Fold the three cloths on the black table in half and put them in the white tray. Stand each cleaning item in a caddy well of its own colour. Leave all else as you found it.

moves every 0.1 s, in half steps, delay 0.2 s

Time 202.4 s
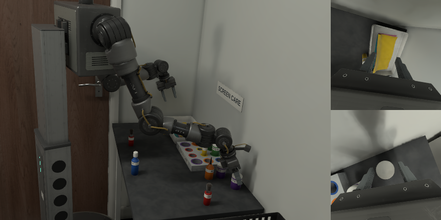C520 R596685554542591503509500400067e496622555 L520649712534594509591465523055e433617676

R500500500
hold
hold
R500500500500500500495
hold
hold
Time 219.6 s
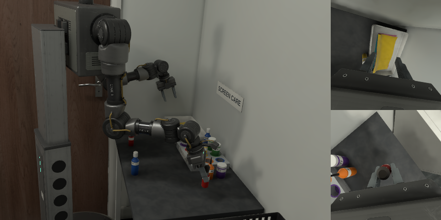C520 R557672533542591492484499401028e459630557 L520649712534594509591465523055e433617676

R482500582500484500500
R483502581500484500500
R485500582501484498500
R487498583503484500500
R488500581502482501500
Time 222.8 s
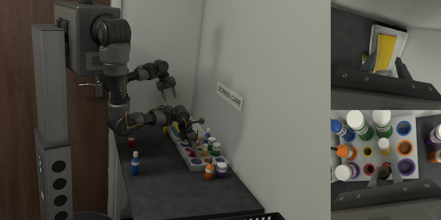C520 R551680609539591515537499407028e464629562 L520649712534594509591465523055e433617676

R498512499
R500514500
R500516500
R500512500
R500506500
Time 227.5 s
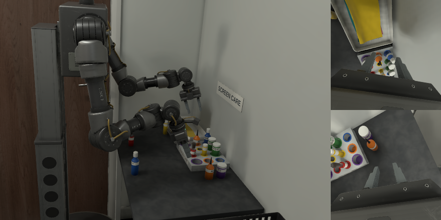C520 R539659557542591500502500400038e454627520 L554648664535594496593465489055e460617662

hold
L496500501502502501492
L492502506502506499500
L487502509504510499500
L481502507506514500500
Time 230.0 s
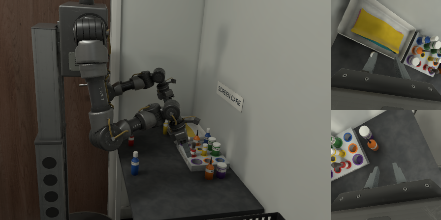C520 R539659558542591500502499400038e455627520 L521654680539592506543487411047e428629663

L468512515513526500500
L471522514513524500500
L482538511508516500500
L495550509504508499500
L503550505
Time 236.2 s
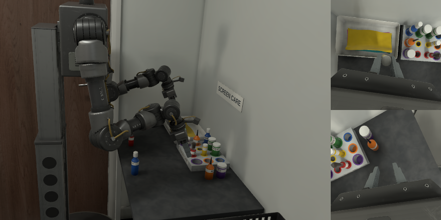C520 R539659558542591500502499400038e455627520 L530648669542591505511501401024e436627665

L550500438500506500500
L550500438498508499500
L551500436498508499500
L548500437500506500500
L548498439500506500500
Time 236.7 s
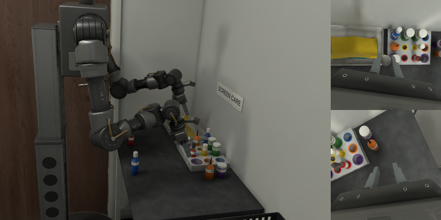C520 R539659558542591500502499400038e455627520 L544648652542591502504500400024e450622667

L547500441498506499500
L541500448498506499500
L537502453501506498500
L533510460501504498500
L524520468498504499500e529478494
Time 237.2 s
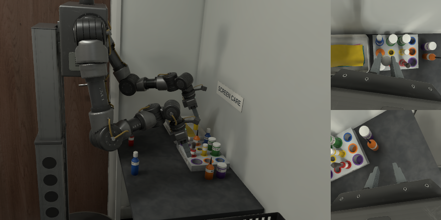C520 R539659558542591500502499400038e455627520 L556649636542591500499500400024e463615663

L518530476e521486500
L510540486500502500500e512492502
L504546493
L501546498
L500546500
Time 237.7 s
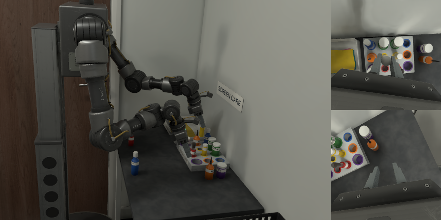C520 R539659558542591500502499400038e455627520 L563655628542591499496500400024e470610662

L499544502
L498538499
L498530499
L500522500
L500516500
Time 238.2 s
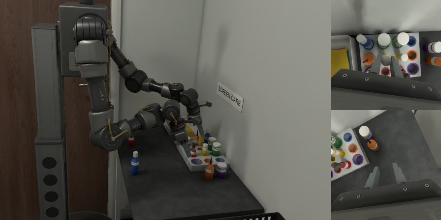C520 R539659558542591500502499400038e455627520 L563667628542591499496500400024e471610662

hold
hold
hold
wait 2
L500502500
L499506498
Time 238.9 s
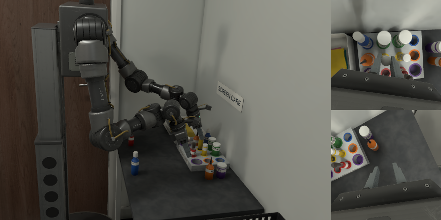C520 R539659558542591500502499400038e455627520 L563671628542591499496500400024e471610662

L499506496
L499506498
L501506498
L501508498
L500508500
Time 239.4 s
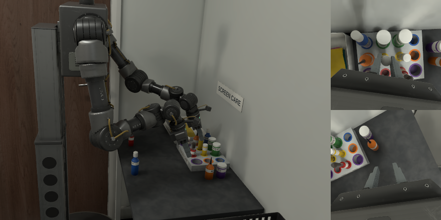C520 R539659558542591500502499400038e455627520 L563672627542591499496500400024e471610662

L499510502
L498510501
L500510500
L500512500
L500514500
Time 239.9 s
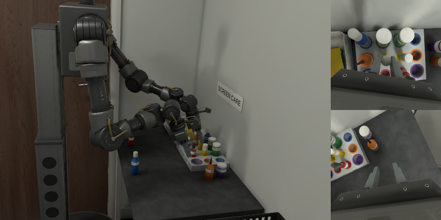C520 R539659558542591500502499400038e455627520 L563675627542591499496500400024e471609661

L498516499
L500514500
hold
hold
hold
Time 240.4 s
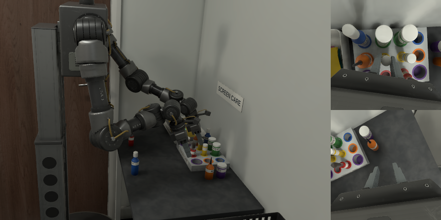C520 R539659558542591500502499400038e455627520 L563678627542591499496500400024e472609660

L500502500500500500511
hold
hold
hold
hold
hold
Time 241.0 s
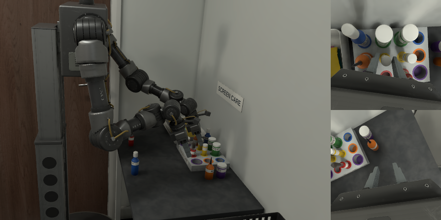C520 R539659558542591500502499400038e455627520 L563679627542591499496500400035e472609660

L496492501
L491482501
L487476500
L487470500
L487468500
L487468500
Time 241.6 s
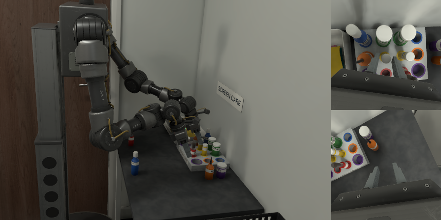C520 R539659558542591500502499400038e455627520 L561676627542591499496500400035e470611662

L489464501
L491458501
L489450503
L484446510500500500540
L475452526501498498540
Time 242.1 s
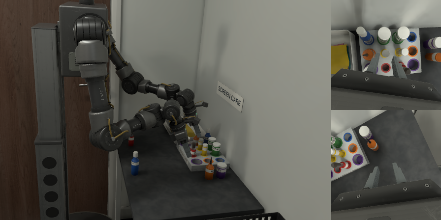C520 R539659558542591500502499400038e455627520 L558666627542591499496500400035e466613664

L467466540499494498540
L458478554499494496540
L455486566502492494540
L452490569502492494535
L451490571501492496500
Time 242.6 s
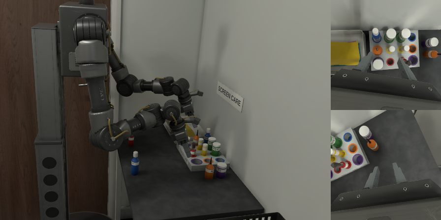C520 R539659558542591500502499400038e455627520 L551655636544590499499500400075e457619668

L451490571502492494500
L451490573502492494500
L449490570500492494500
L451490571500492494500
L452490569502492494500
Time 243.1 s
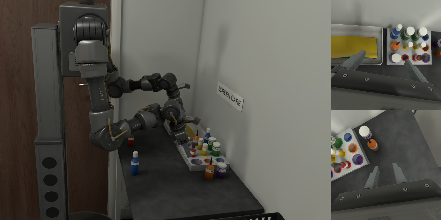C520 R539659558542591500502499400038e455627520 L538652655549587504506501400110e440625676

L451490571502490494500
L454490568501492496500
L456490564501492496500
L460490557501492496500
L466492550501494496500
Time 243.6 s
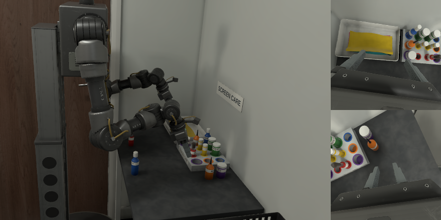C520 R539659558542591500502499400038e455627520 L525649674553584507514500401110e424629674

L473494542501496496500
L479494533501496496500
L484494526501496498500
L488496519
L495498509500498500500
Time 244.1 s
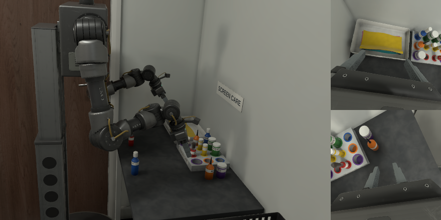C520 R539659558542591500502499400038e455627520 L516647687556582510518500402110e418630658

hold
L499500502
hold
hold
R493502502500498500500
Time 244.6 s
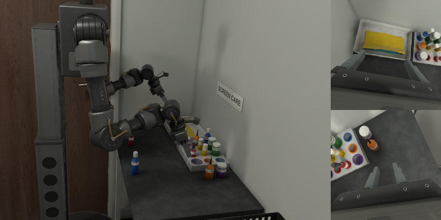C520 R539659558542591500502499400038e455627520 L515647689556582511520500402110e419629654

R477508506499492502500
R455512509499486502500
R433516515499480502500e429508493
R413516519499474502500e409506491
R398514519499468502500e394500491
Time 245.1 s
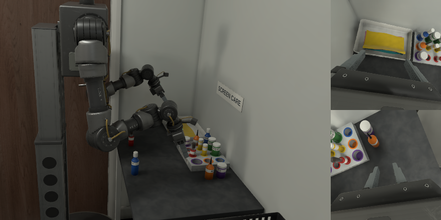C520 R534661559541591502508499400038e450628520 L515647689556582511520500402110e419629654

R387508520500466500500e383494492
R381500520502466501500e375486493
R382492518502468501500e376478494
R388484516502468499500e382470496
R400478513502472499500e396466498
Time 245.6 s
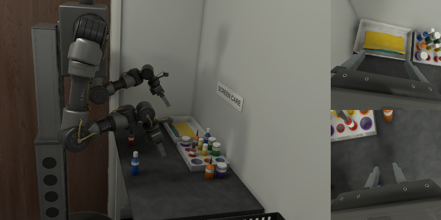C520 R507663564538592514536499407038e422627517 L515647689556582511520500402110e419629654

R413476511502476499500e411464498
R433480509501482498500e432470496
R456486508501488498500e457478497
R478492504500494500500e480490498 L500500500
Re494496498
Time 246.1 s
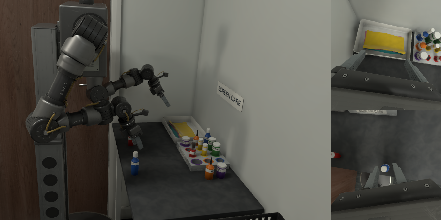C520 R482658568535591524557500418038e396618516 L515647689556582511520500402110e419629654

hold
hold
hold
R500508500500500500518
R500516500
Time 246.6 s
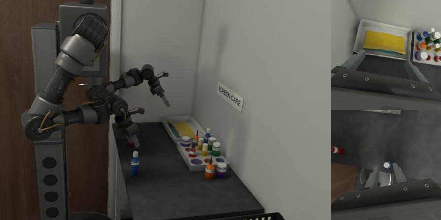C520 R479657568534591525559500420038e393616516 L515647689556582511520500402110e419629654

R500526500e507500483
R500532500e513500472
R500538500e515500471
R500542500e513500479
R498544499
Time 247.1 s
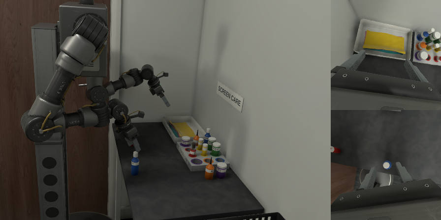C520 R479662568534591525559500420056e395617512 L515647689556582511520500402110e419629654

R499542502
R499538502
R501534502
R503532503
R507530504
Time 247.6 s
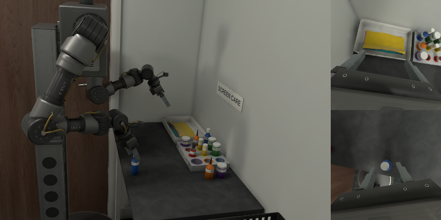C520 R479674568534591525559500420056e397617510 L515647689556582511520500402110e419629654

R509528505
R508524507
R506520506
R505514504
R501508502
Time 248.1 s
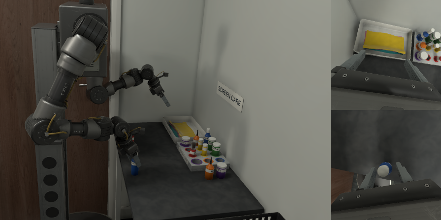C520 R481682569534591525559500420056e400618511 L515647689556582511520500402110e419629654

hold
R500500500
hold
hold
R500500500500500500495
hold
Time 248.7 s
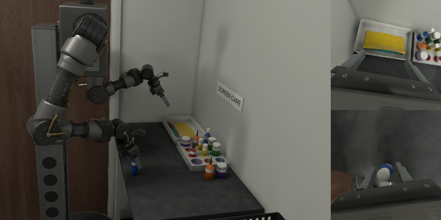C520 R482684570534591525559500420056e401619512 L515647689556582511520500402110e419629654

hold
R500500500500500500495
hold
R500500500500500500495
hold
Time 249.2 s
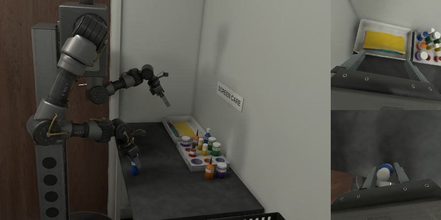C520 R482684570534591525559500420046e401619512 L515647689556582511520500402110e419629654

R500498500500500500495
hold
R500500500500500500495
hold
R500502500500500500495
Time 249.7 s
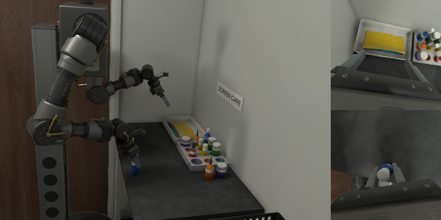C520 R482683570534591525559500420033e401619512 L515647689556582511520500402110e419629654

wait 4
R500492500
R500484500
R500474500
R500466500
R502456501
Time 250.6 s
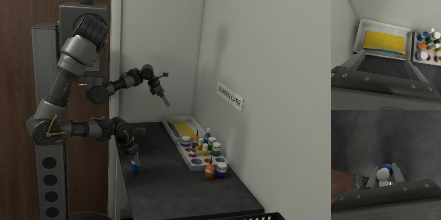C520 R482681570534591525559500420033e400619512 L515647689556582511520500402110e419629654

R510454503
R527460508500502500500
R545470516500504500500
R563482521500504500500e544530547
R570494523500504500500e547530565
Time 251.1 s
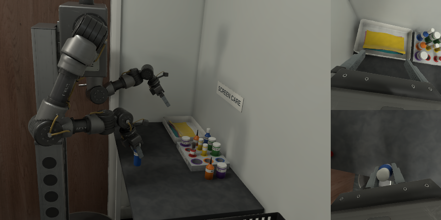C520 R485671571534591525559500419033e402620512 L514646689556582511520500402110e419629654

R574498525500506500500e551528572
R578498526500506500500e560524564
R580498524500506500500e570520551
R580498524500506500500
R578498524500506500500
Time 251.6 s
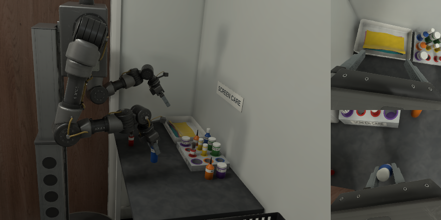C520 R505669577535591523555500416033e415627528 L514647689556582511520500402110e419629654

R578498524500506500500
R578498524500506500500
R578498526500506500500
R578498526501506498500
R578498524501506498500
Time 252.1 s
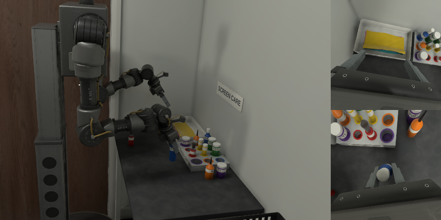C520 R527669584536591521550500413033e436630537 L515647689556582511520500402110e419629654

R578498524500506500500
R578496524500506500500
R578496526500506500500
R576498525500506500500
R578498524501506498500
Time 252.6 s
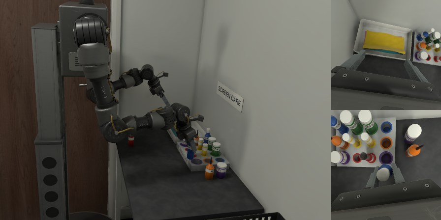C520 R548669590537591519545500411033e457628544 L515647689556582511520500402110e419629654

R580498524501506498500
R578498524500506500500
R574496525500504500500
R568496523501504498500
R561498519501504498500
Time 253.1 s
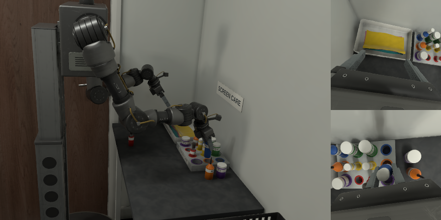C520 R570669597538591517540500408033e478620551 L515647689556582511520500402110e419629654

R554500516500504500500
R544504513500504500500
R529514509
R513522504
R503522503
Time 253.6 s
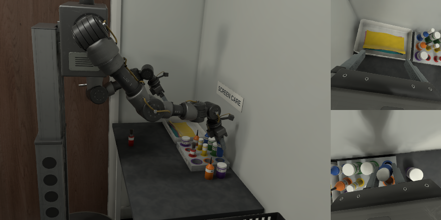C520 R585670601539591515536500407033e493609558 L515647689556582511520500402110e419629654

R499516502
R498508499
hold
hold
hold
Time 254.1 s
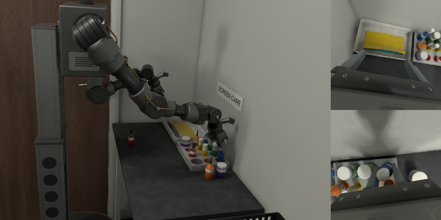C520 R585674602539591515537500407033e496606560 L515647689556582511520500402110e419629654

hold
R500502500
R500506500
R500508500
R500508500
R500508500
R500508500
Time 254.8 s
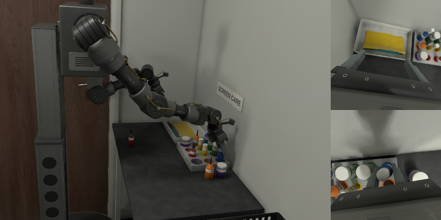C520 R585676602539591515537500407033e496606560 L515647689556582511520500402110e419629654

R498508499
R498510499
R500514500
R500516500
R500514500
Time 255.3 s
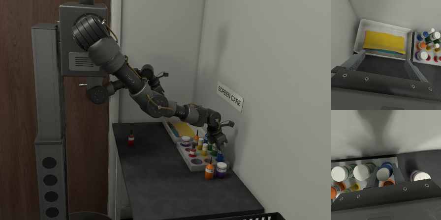C520 R585678602539591515537500407033e497605560 L515647689556582511520500402110e419629654

R498514499
hold
hold
hold
R500500500500500500510
R500500500500500500508
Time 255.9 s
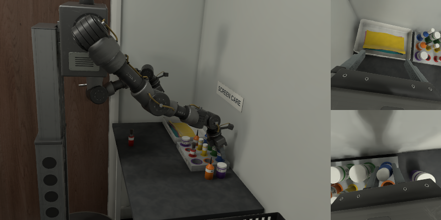C520 R585682602539591515537500407033e498603562 L515647689556582511520500402110e419629654

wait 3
R500500500
hold
hold
R498492499
R492482498
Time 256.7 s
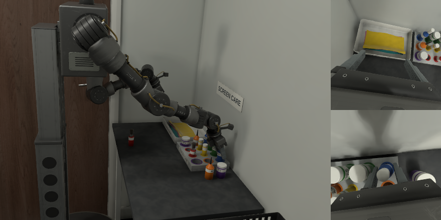C520 R585682602539591515537500407041e499603562 L515647689556582511520500402110e419629654

R487476494
R485472493
R487470494
R489470495
R489468497
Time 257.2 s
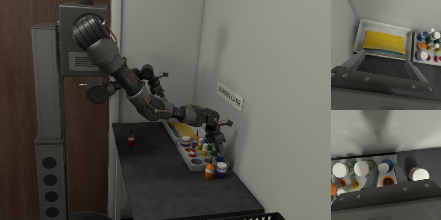C520 R583676601539591515537500407041e494608559 L515647689556582511520500402110e419629654

R490464497500500500519
R490458493
R488454486499502502500
R479464466499502504500
R472480448499504504500
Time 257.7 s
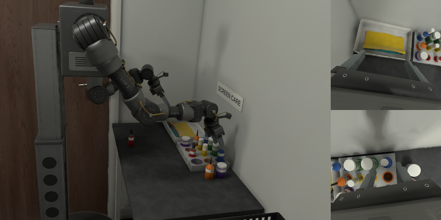C520 R580666599540591515536500407060e489612556 L515647689556582511520500402110e419629654

R466494433498504506500
R463500428498504506500
R464502426498506506500
R465504431496506505500
R470510441496504505500
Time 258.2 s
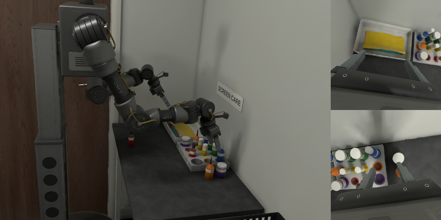C520 R571662583536592513533500406060e480619550 L515647689556582511520500402110e419629654

R475520451498502506500
R483534466499502504500
R491546481
R498546493
R500540500
